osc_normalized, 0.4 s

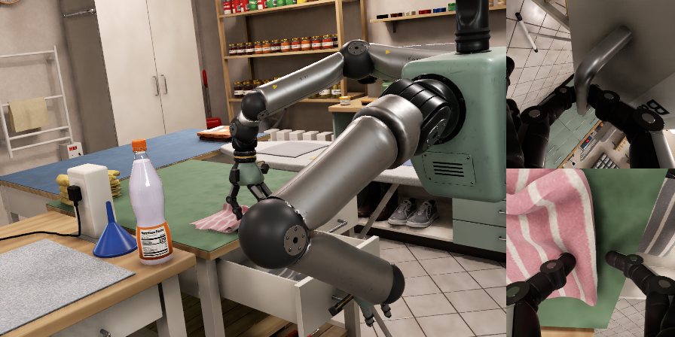R 604 133 882, -1 12 -99, -99 -17 -1, 28, tips 0 -24 145, 23 102 130, 0 22 146, -23 103 129. L 268 139 761, 60 -62 -50, 65 1 76, 0, tips 0 2 142, 23 -78 145, 0 -8 147, -23 -85 143. Base. Camera -376 1103 1347, 68 -70 -24, -73 -67 -10

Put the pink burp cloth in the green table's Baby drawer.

[0.001, 0.002, -0.013, 0.000, 0.000, 0.000, 0.54, 0.000, 0.000, 0.000, 0.000, 0.000, 0.000, 0.000, 0.000, 0.000, 0.000, 0.000, 0.000, 0.000, 0.000, 0.000, 0.000, 0.000, 0.000, 1.00, 0.000, 0.000, 0.000, 0.000, 0.000, 0.000, 0.000, 0.000, 0.000, 0.000, 0.000, 0.000, 0.000, 0.000, 0.000]
